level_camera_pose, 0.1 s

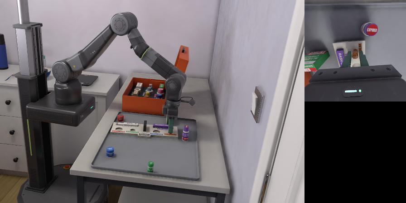R 126 642 1244, 0 100 0, -4 0 -100, 24. Camera 1511, 2 38 92, 100 -6 0
R531661561500600500496500400024

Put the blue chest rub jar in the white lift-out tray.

R531659561500600500496500400032
